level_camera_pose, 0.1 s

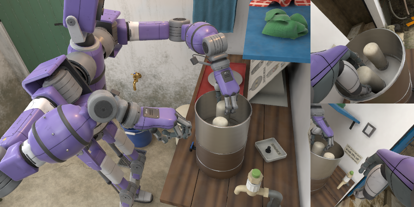R -12 530 456, 31 95 1, 95 -31 3, 42, tips 15 18 124, 23 75 126, 6 75 125, -10 40 66. L 174 645 681, 0 100 1, -33 -1 94, 46, tips 16 -18 125, 24 -80 125, 6 -79 125, -10 -40 62. Base. Camera 921, -8 66 75, 99 12 0
R497632364531595501595469503042t500500500i500500500m500500500r500500500 L543661420500600501467499594046t500500500i500500500m500500500r500500500 B500500500

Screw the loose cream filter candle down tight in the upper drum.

Rm500499500 L543661420500600500481500598046t499500500i501500500m501501500r500500502
